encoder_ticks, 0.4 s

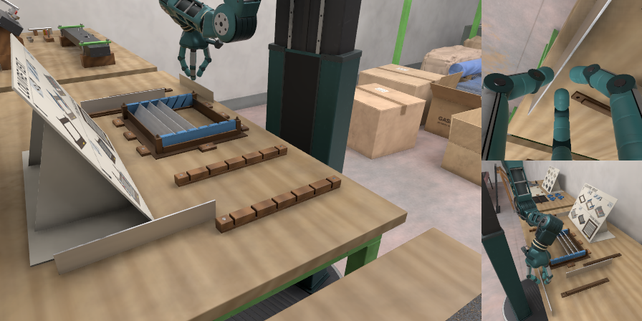R joints 94 14 90 -42 -102 -85, -22 -393 66, -4 -14 -99, 96 -27 0, 21, tips 0 -19 152, 16 10 153, -16 9 152. Torso joints 812. Base. Camera 794 558 399, -66 -59 -47, -67 74 1
3115,2210,3074,1573,886,1078,21,0,-19,152,16,10,153,-16,9,152,812,0,0,2048

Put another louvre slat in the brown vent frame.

3114,2209,3068,1572,893,1086,21,0,-19,152,17,10,153,-16,9,152,812,0,0,2048
